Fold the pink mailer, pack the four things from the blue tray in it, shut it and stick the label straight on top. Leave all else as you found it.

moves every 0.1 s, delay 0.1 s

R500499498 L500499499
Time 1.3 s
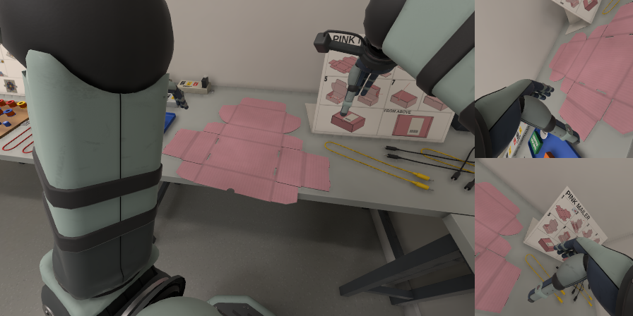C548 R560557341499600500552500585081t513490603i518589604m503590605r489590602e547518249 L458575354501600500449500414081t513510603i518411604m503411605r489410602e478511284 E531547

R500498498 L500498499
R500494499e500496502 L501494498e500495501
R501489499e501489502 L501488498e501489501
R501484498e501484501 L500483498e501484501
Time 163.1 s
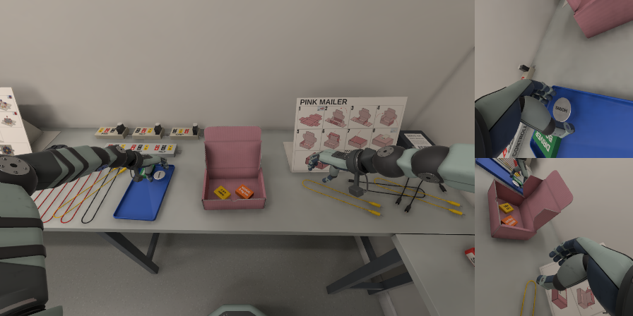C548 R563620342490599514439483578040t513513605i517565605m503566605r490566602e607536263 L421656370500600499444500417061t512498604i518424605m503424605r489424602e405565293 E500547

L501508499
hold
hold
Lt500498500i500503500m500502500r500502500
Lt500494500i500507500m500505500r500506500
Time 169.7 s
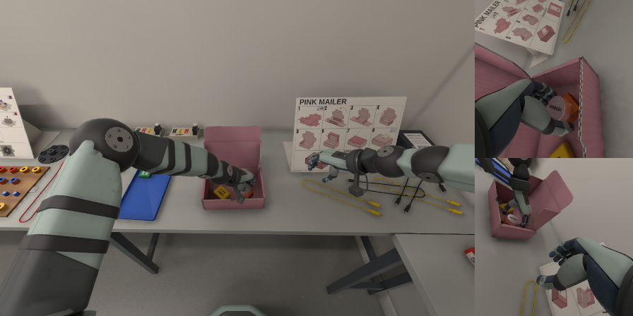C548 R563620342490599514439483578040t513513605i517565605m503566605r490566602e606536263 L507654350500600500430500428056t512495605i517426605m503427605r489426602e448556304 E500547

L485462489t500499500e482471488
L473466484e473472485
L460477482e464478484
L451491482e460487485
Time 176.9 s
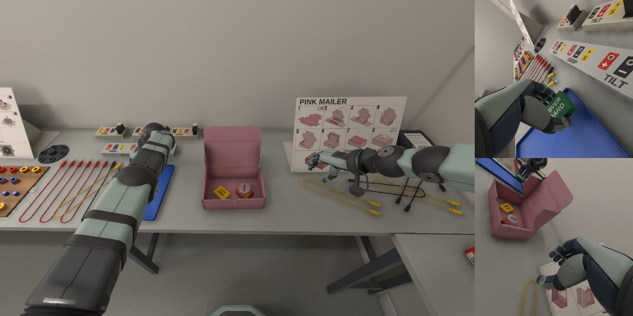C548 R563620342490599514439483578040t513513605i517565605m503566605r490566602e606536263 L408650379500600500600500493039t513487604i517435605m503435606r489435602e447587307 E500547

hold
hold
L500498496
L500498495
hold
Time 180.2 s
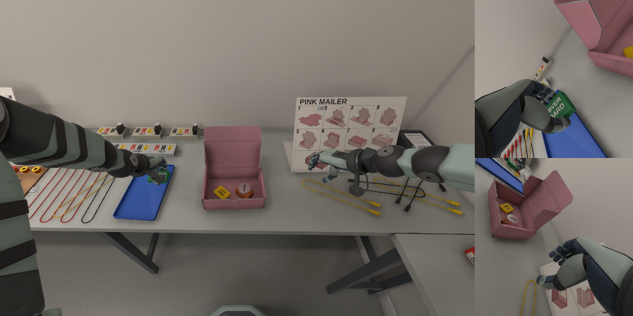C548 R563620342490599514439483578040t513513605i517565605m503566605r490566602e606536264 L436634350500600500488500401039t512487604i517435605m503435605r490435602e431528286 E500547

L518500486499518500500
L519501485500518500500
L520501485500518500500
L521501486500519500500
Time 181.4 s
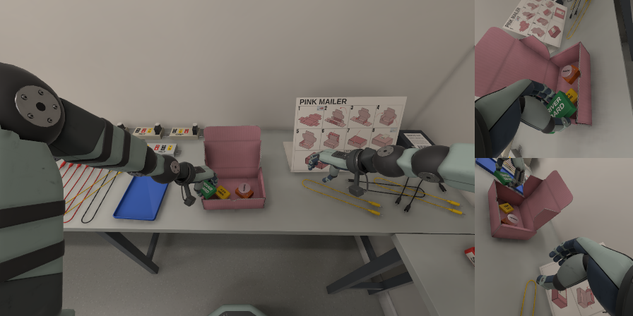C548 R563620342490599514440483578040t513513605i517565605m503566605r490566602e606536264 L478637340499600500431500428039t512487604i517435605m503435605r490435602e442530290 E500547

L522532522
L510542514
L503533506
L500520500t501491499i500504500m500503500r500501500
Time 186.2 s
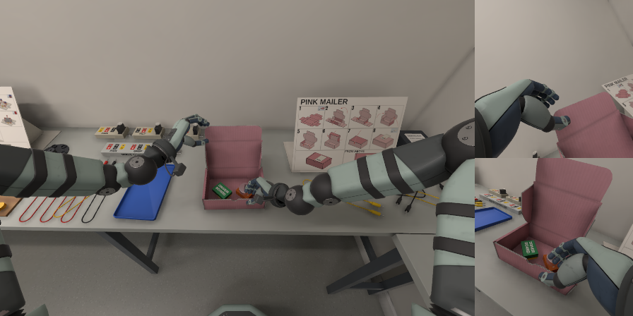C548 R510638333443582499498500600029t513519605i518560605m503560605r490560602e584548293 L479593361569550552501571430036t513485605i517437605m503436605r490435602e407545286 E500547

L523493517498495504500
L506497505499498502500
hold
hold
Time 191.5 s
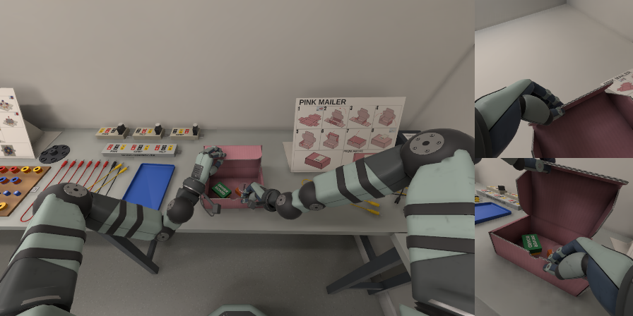C547 R506649337442581500498499600000t514535604i518544606m505545604r489545602e579558301 L488613355556528578502593465000t512468604i518459605m503453605r490451605e413593299 E500547

Li499518491r500512495e498509496
hold
hold
Lt506471484i498518490r501512495
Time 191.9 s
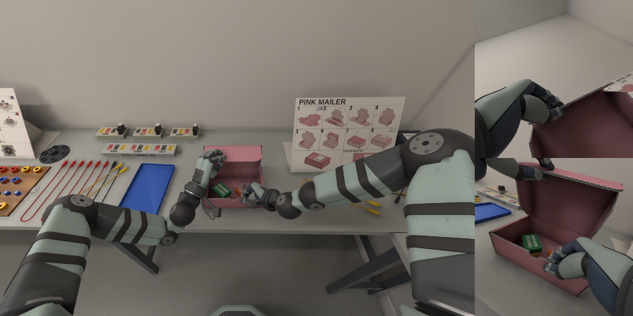C547 R506649337442581500498499600000t514535604i518544606m505545604r489545602e579558301 L488615354556523579502596471001t510467604i517458605m502450606r489448605e413599298 E500547

R501506498t501517493i499489496m500496498r500498499
R501505499t500501500i500499500m500499500r500499500
R501503499t500499500i500500499m500501500r500501500
R501502499i500500499 Lr501511495
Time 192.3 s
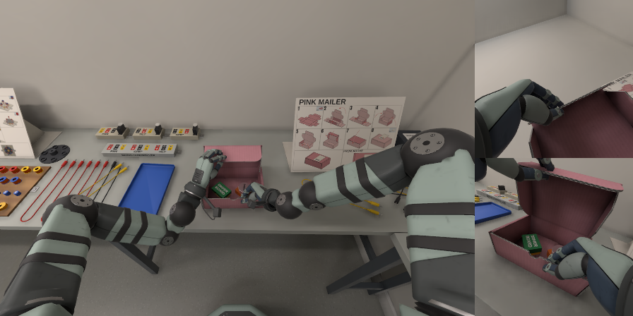C547 R506649337442581500498499600000t514534605i518546606m505546605r489546602e579558301 L488615354556523579502596471001t510467603i518458605m502450605r489448605e413599297 E500547

R501501499t499500499i500500499m500501499r500501500
Rt499499500i500501500r500501500
R504491498t499497500i499502500m500502500r500503499 Lr501510496
R510476496t500493500i499507499m500507500r500506499
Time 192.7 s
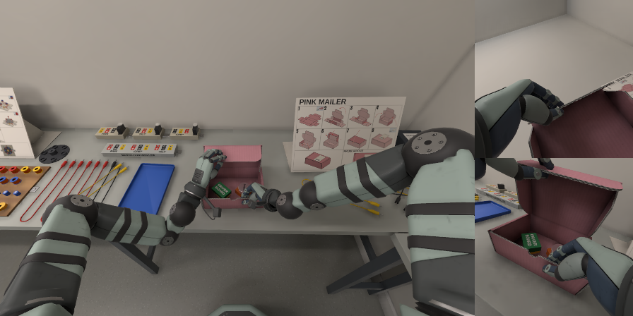C548 R507649336442582499498500600003t514533605i518548606m505548605r489548603e579558300 L488615354556523579502596471001t510467603i518458605m503450605r489447604e413599297 E500547

R514464497499499499500t499490500i499510499m499512500r500510499
R514457500497497499500t499489500i500512499m499515500
R513455503496496498500t499488500i500511500m499512500r500512500
R513454504495496498500t500488500i501510500m499510500r500511501
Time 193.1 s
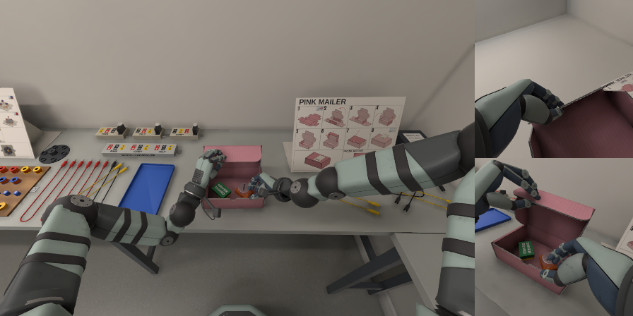C548 R513632336443582495496503600026t513522605i517559605m504562605r489558601e585546293 L488615354556523579502596471001t510467603i518458605m503450605r490447604e413599297 E500547

R512455505495496498500t500488500i500509500m500509500r500512501
R512454507495496498500t500489500i500510500m500509500r500510500
R507458514494495498500
R498467527494495498500m500502500
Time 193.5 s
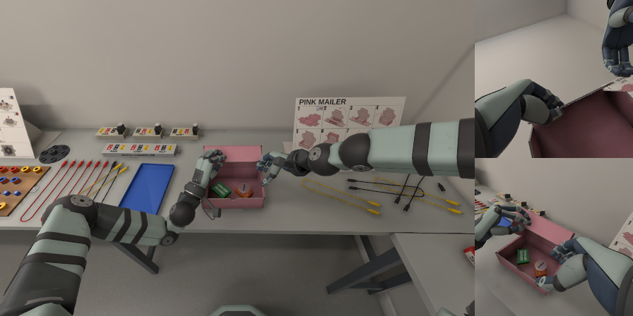C548 R519612338446583486490510599051t512508605i517571605m504573605r489572602e589532280 L488615354556523579502596471001t510467603i518458605m503450605r490447604e413599297 E500547

R490477539494495498500
R483488544494495498500
R481494547495495498500
R480497548495495498500
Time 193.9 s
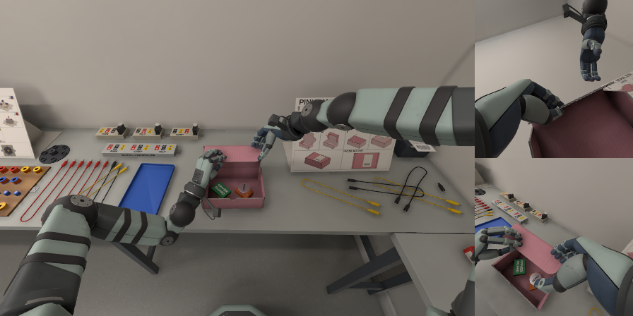C548 R515603354450583474483520597055t512506605i517573605m504574605r489573602e580531284 L488615354556523579502596471001t510467603i518458605m503450605r490447604e413599297 E500547

R482506540493495498500
R485522527492493497500
R490524515493494498500 Lr500509496
R496513506497497499500
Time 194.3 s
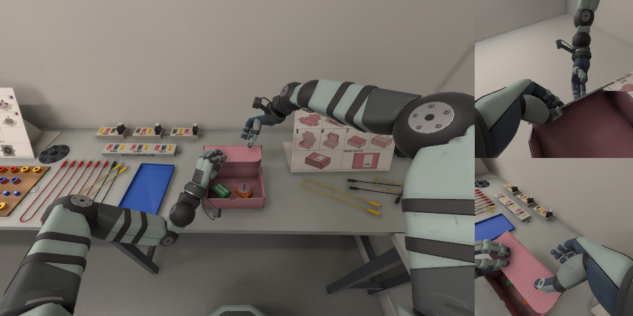C548 R508608368457581460474531592055t512506605i517573605m504574605r489573602e565542298 L488615354556523579502596471001t510467603i518458605m503450605r490447604e413599297 E500547

hold
Lr501508497
hold
hold
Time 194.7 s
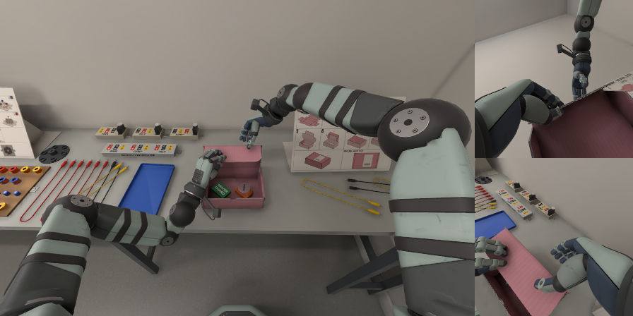C548 R508610368458581459473532591055t512506605i517573605m504574605r489573602e562545300 L488615354556523579502596471001t510467603i518458605m503450605r490447603e413599297 E500547

R499501501
R497501502
R497501502
R498501501
hold
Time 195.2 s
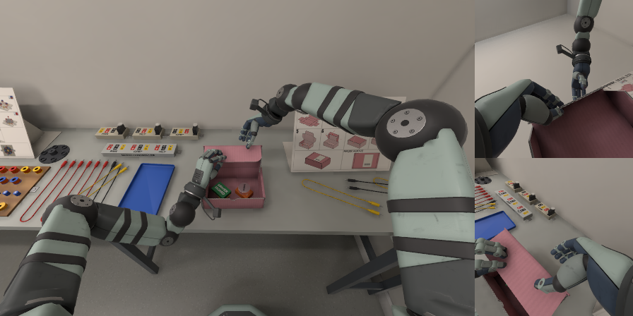C548 R507610369458581459473532591055t512506605i517573605m504574605r489573602e561546300 L488615354556523579502596470001t510467603i518458605m503449605r490447603e413599297 E500547

hold
R494508497i500499500r500499500
R489515493500501500500t500501500i500498500m500498500r500498500 Lt506473486i498517491r500507497
R489516492t500503500m500499500
R491513493t501510499i500494500m500497500r500496500 Lt506474487i498516492m501513496
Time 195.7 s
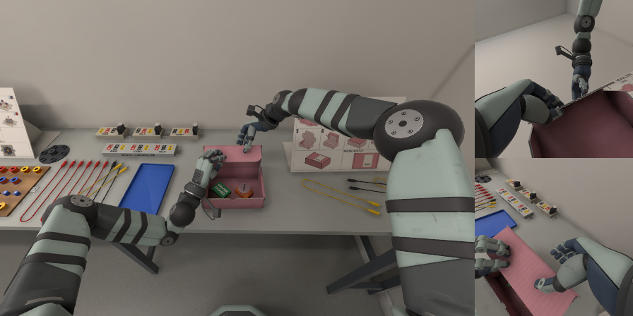C548 R505614367457581459474532591054t512506605i517572605m504573605r489572602e561546300 L488615354556523579502596470001t510467603i518457605m503449605r490447603e413599297 E500547

R495509496t499500500i500497500 Lt506474487r500506498
R497507498501500500500t499500500i500496500m500495500r500496500 Lt506474487
R497507500t499504500i500499500m500499500r500496500
R498506499501501500500t498511500i500496500m500499500r500496500
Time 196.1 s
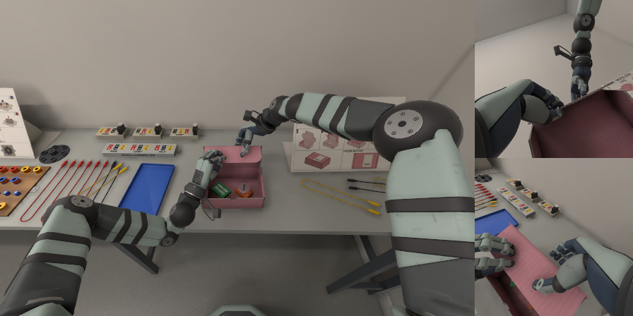C548 R503616366457581460474531591053t515503604i517568605m504569605r489568602e561546301 L488616354556523579502596470002t510468604i518458605m503449605r490447603e413599297 E500547

Rt498512500
R498506499
R497507499501501500500
Lt505480492i499511495m501510497r500505498
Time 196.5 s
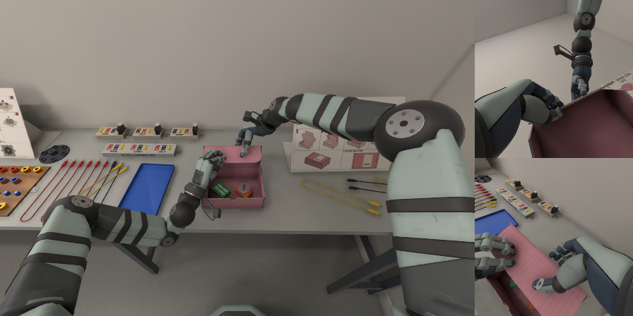C548 R503616366456581461474531592051t515504604i517565605m504569605r489565602e561546301 L488616354556523579502596471002t510468604i518458605m503449605r490446603e413599297 E500547

Lt502493498i500504498m500503499r500502499
R498506500501500499500 L499508502t500501500i499500500m499500500r500499500e494499497
L500505501i499499500m499500500e492501495
L498501498t501498499i499499500m500501499r500501500e490501494
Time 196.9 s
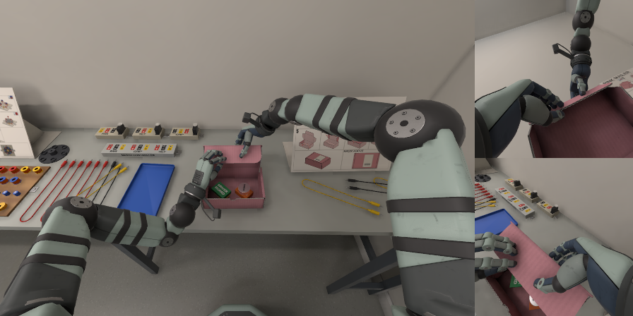C548 R503617365457581461475531592048t514507604i517564605m504569605r489565602e561546300 L488618354556525579501595469008t508472604i518457605m503446606r490443603e412600296 E500547

R500502498 L488496486t502498499i500499500m500501499e480501487
R501502497503501500500 L476492474t502499499i500497500m500499499r500499499e467501476
R500504490509501500500 L465492470499500500500t502503499i500491500m500494500r500495499e458502464
R500506482515500500500 L458497471499500501500t502501500i500493500m500498500r500500499e456500456
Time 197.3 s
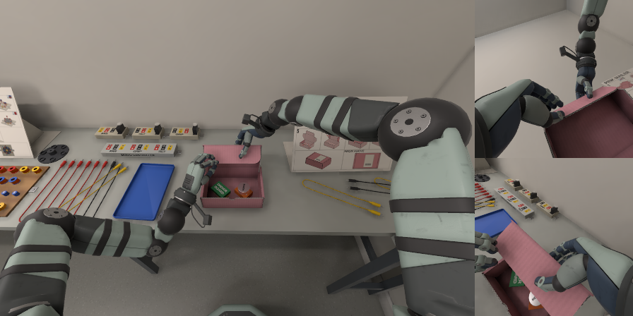C548 R503617364457583464475528593045t514510604i517564605m504569605r489565602e562545298 L481616346556528578501594466009t510472604i518455605m503446605r490443603e403601289 E500547

R501508479519500500500e518490491 L458498475496502504500t502504501i500492500m500497500r500498500e457485456
R501509480520500500500 L461498479492503508500t502506501i500492500m500496500r500497500
R502510481519500500500 L469498486489503511500t501505501m501496500r500497500
R502512481519500500500 L476498492487504513500m501499500r500499500
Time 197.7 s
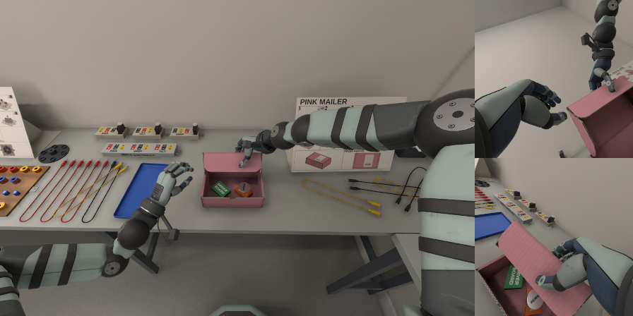C548 R503620357457589487475502597043t514512604i517565605m504569605r489565602e569540295 L463615337555539574492590458022t512477604i518445605m503441605r490440602e385594270 E500547

R501513483519500500500t499506500i500495500m500497500r500499500 L481498495487504513500m500501500r500501500
R502514484519500500500t499505500r500496500 L484498496487503513500r500502500
R502516484519500501500 L486499497487503513500m500501500r500502500
R501517485519500501500 L486499497487504513500
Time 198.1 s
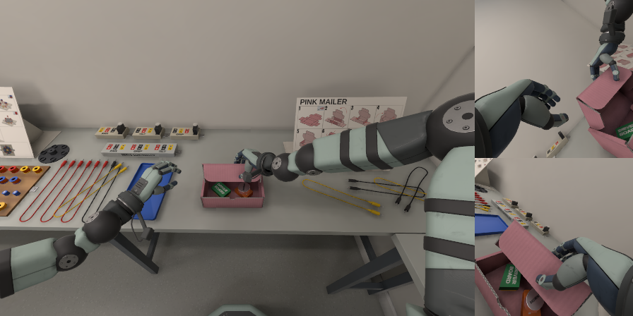C548 R503625351456589513475474593040t514513605i517564605m504567605r489563602e573540294 L455615335548562561473577443025t512479605i518442605m503441605r490440602e375582251 E500547

R502517487518500500500t499505499 L487499497487504513500
R502519488518501500500t499507499i500495499m500497500 L487499498486503514500
R501520489518501500500i500494499e500547518 L487499498486503514500
R502521491518500499500e501558517 L487499498486504514500
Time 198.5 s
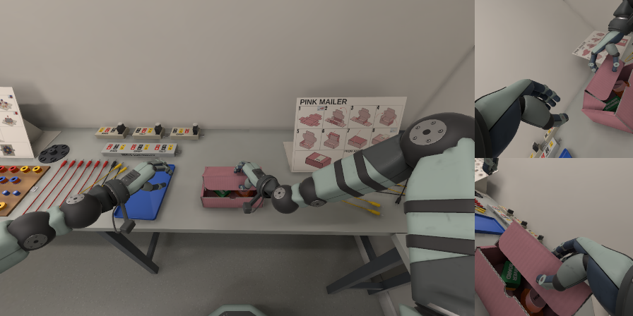C548 R502632346455582537475449583039t514513604i517563605m504565605r489562602e574551299 L448615333537581545457558431025t512479605i518442605m504442605r490441602e374579242 E500547

R504519493514500498500e498552512 L487500498487504514500
R504516494509499496500 L488500497487503513500
R502509495500497493500 L487499497487503513500
R502503496491495490500t499505500i500496500 L488499497487503513500
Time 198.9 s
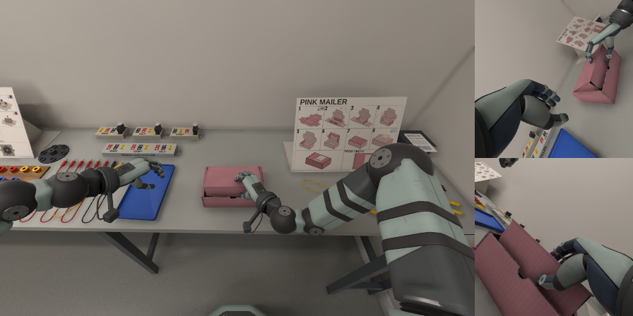C548 R503639343458576549471438573038t514513604i518563605m504564605r489562602e573570304 L442615332522594526444534424025t512479605i518442605m504442605r490441602e374575245 E500547

R502499497487495490500t499502500i500499500r500499500 L494498497492502508500
R503499497486495489500t499500500i501500500m500501500r500501500 L499499498
R503500497486495488500t499499500i500501500
R503501497486495488500t499500500i500499500m500499500r500501500
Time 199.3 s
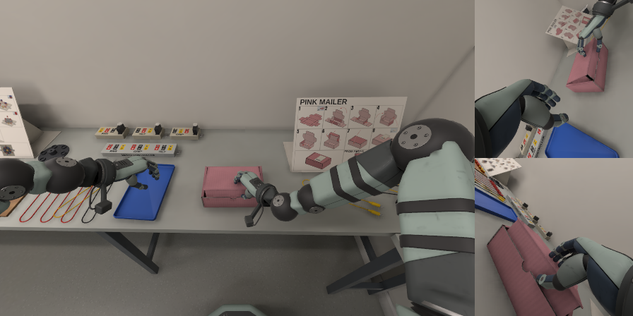C548 R503639342468590531458458580039t514513604i518565605m504566605r489562602e573554300 L438615331513598516439521423025t512479605i518442605m504442605r490441602e375571250 E500547

R503502497487496488500t500499500i500499500m500499500r500501500
R503504497488496487500t500498500i500501500m500501500r500502500
R502505498488495486500t500494500i500505500m500504500r500505500
R501506499488495485500t500495500i500507500m500505500r500508500
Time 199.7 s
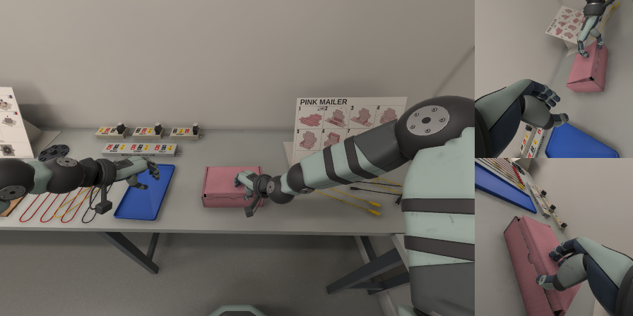C548 R505641340485598510447483583042t514512605i518566606m504568605r489564602e567543297 L439615331513598516439521423025t512479605i518442605m504442605r490441602e375571251 E500547

R501507500489496485500t499497500m500504500
R500507500490497487500i500502500m500503500
R500504499494498492500
R501502498497499497500
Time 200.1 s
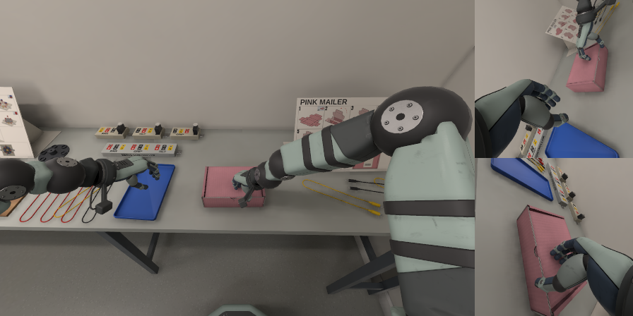C548 R505643340505600495441507581051t513508605i518571605m504571605r489571602e556540297 L439615331513598516439521423025t512479605i518442605m504442605r490441602e376571251 E500547

R502503498m499501500
Ri500499500
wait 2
E493500
Rm500500501 E473500
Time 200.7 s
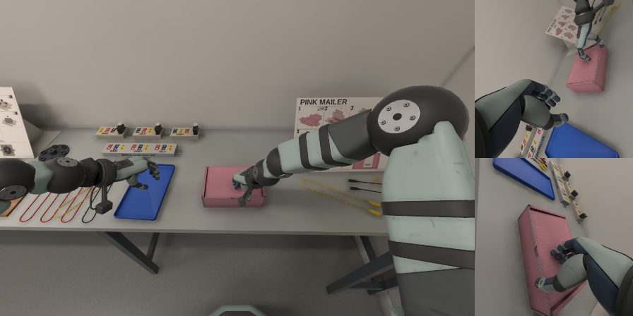C548 R505643340506600493441509580051t513508605i517571605m503572605r489571602e555540297 L439615331513598516439521423025t512479605i518442605m504442605r490441602e376571251 E500547

E442500
Ri500498500 E410500
Rm500500501 E382500
E362500
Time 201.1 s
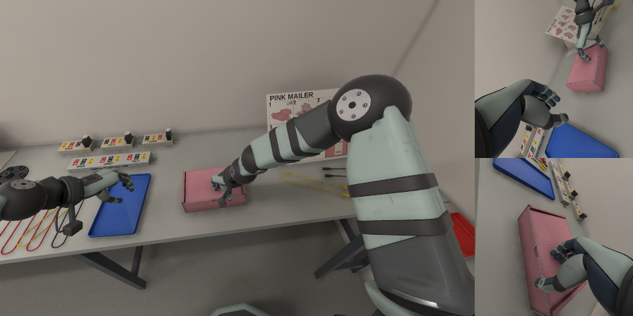C548 R483643339507600495426509567051t513508605i517571605m503572605r489571602e540540306 L419615316510598519456521413025t512479605i518442605m504442605r490441602e374571225 E488547

Ri501499500m501500501 E354500
E358500
Ri500501500m500499501 E375500
E400500
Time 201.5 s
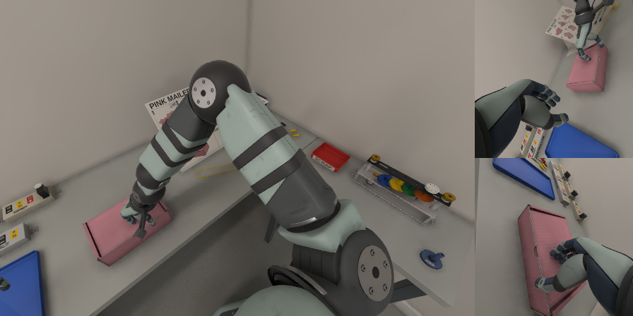C548 R423643309509600500401509512050t513508605i518570605m504572605r489571602e488540315 L384615254497598521515521403025t512479605i518442605m504442605r490441602e399571153 E453547

E434500
Rm500499500
hold
hold
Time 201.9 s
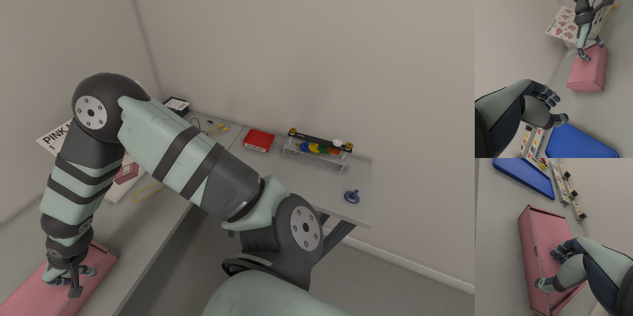C548 R400643277508600503403509477051t513508605i518570605m503571605r489571602e459540306 L382615212490598519547521414025t512479605i518442605m504442605r490441602e432571123 E433547

hold
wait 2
R503501501m500498501
R503491501
R504479504500500500500t500502500i500498500m500498500r500498500
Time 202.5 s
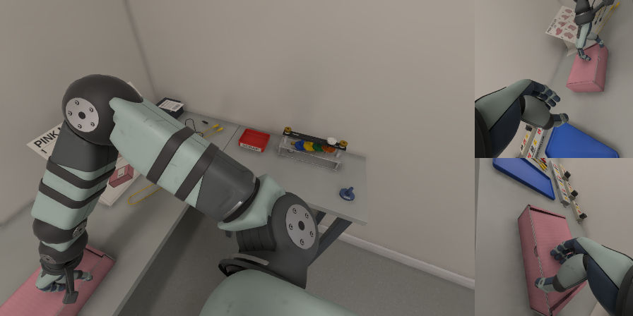C548 R399643276508600503403509476051t513508605i518571605m503572605r489571602e458539305 L383615210490598518548521415025t512479605i518442605m504442605r490441602e434571122 E432547

R511475516499500503500t500505500i500495500m500496500r500495500
R519477529498499505500i500495500m500494499
R523481536498499506500t500505500i500495500r500495500
R523482539498500506500t500504500i500495500m500495500r500495500
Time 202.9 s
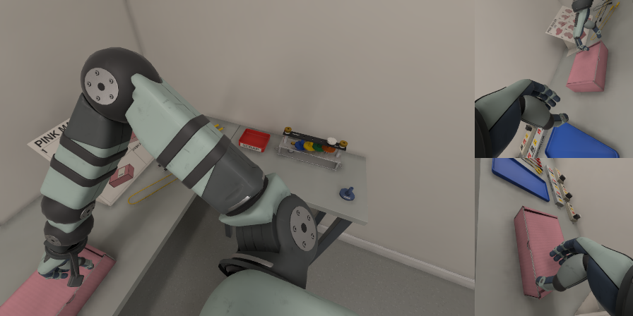C547 R404634283505600502403506475043t513511605i518567605m503567605r489567602e467532312 L383615211490598519548521415025t512479605i518442605m504442605r490441602e434571122 E432547

R523483539498500506500t500504500i500495500m500496500r500495500
R523484538498499506500t500504500
R524484537498499506500t500504500m500499500
R524484538498500506500t501512498i500493499m500496499
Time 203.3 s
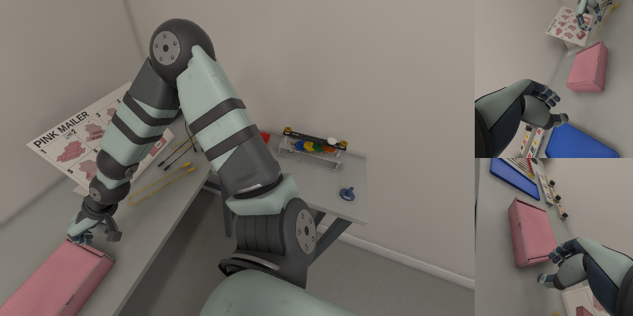C548 R413627299495600499403495474033t513516605i518561605m503561605r489562602e485529326 L383615210490598518548521415025t512479605i518442605m504442605r490441602e434571121 E432547

R524484539499500506500t500501500i500499500m500499500
R524484539499499506500i500501500
R523484538498499506500
R522485535498500506500m500501500
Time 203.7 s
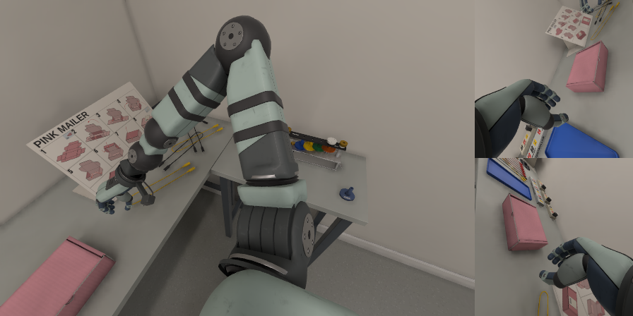C548 R423619316486599497405485474026t513520604i518559605m503560605r489561602e507531337 L383615210490598518548521415025t512479605i518442605m504442605r490441602e433571121 E432547

R514490521
R505497506500500501500
R500500500
hold
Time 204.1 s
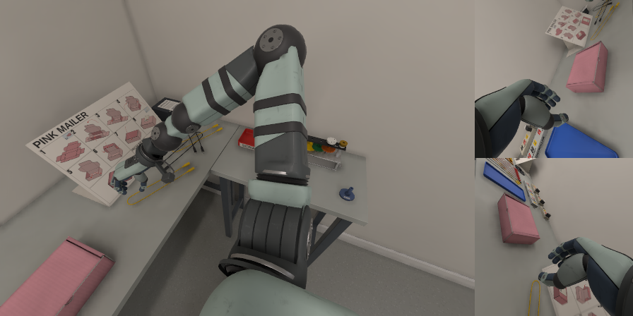C548 R428615325479598495406479474030t513518605i518560605m503561605r489561602e519535340 L382615210490598518548521415025t512479605i518442605m504442605r490441602e433571121 E432547

hold
hold
R503499500
R504498500
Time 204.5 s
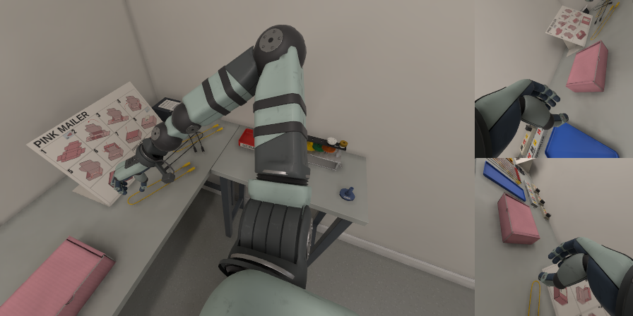C548 R429615325480598495406479474030t513518605i518560605m503561605r489561602e520534340 L383615210490598518548521415025t512479605i518442605m504442605r490441602e433571121 E432547

hold
hold
hold
E505500
E521500
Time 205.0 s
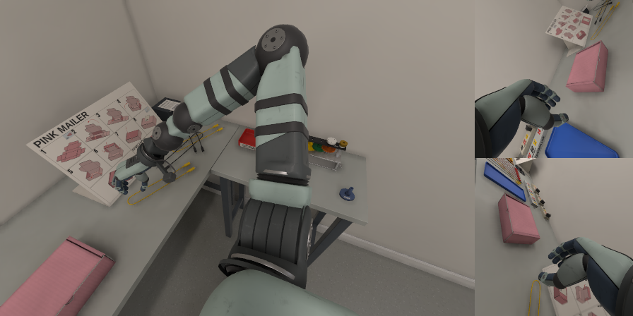C548 R429615325480598495406479474030t513518605i518560605m503561605r489561602e521534340 L383615210490598518548521415025t512479605i518442605m504442605r490441602e433571121 E432547

E549500
E580500
E610500
E633500
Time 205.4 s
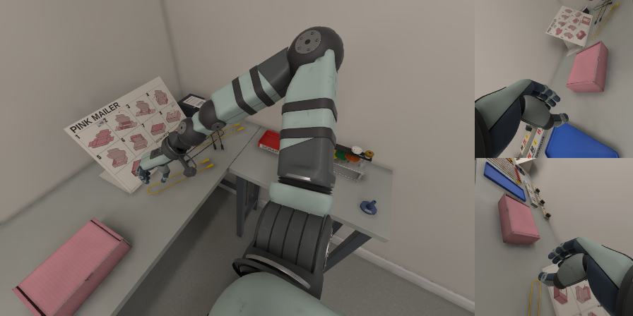C548 R447615336479598498403479490030t513518605i518560605m503561605r489561602e539534335 L381615231493598520533521408025t512479605i518442605m504442605r490441602e416571135 E442547

E647500
E651500
E647500
E633500
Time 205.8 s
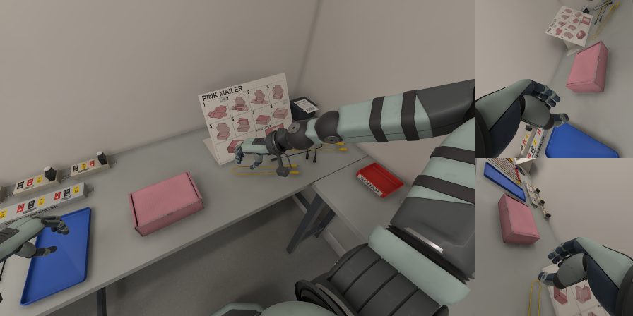C548 R518615347482598511415479548030t513518605i518560605m503561605r489561602e593534293 L403615299506598520475521406025t512479605i518442605m504442605r490441602e377571200 E477547

E608500
E577500
hold
hold
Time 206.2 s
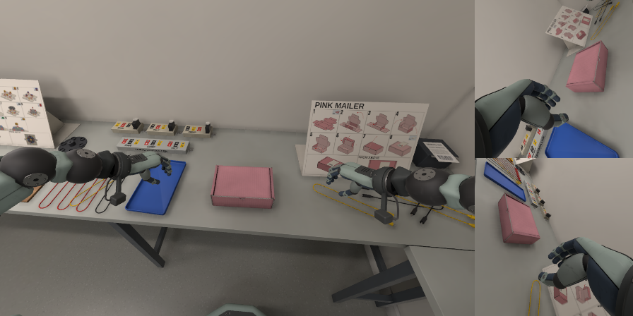C548 R573615324489598518449479583030t513518605i518560605m503561605r489561602e612534240 L450615337515598515431521430025t512479605i518442605m504442605r490441602e378571264 E506547

hold
hold
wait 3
B500500499
B501500496
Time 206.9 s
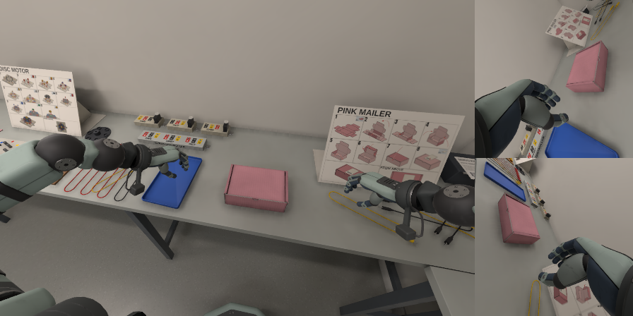C548 R580615318491598519455479587030t513518605i518560605m503561605r489561602e613534232 L457615340516598514427521435025t512479605i518442605m504442605r490441602e381571272 E510547

B502499489
B504498482
B505497475
B506497470
